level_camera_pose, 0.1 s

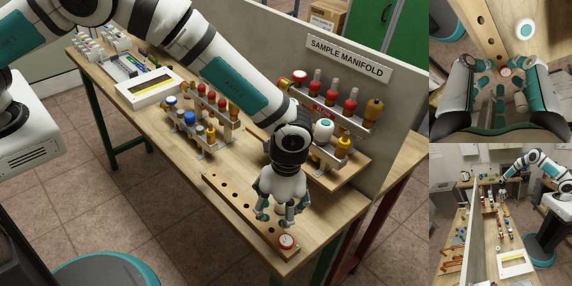R 137 653 474, 0 100 0, 75 0 -66, 48, tips 0 -32 146, 31 -10 147, 19 26 147, -19 26 146, -31 -10 147. Base. Camera 768, -1 68 74, 100 2 0
R534663369500600500575500434048t500500500i500500500m500500500r500500500l500500500 B500500500

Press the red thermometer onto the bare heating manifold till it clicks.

R539669361500600499574500433048i499500499
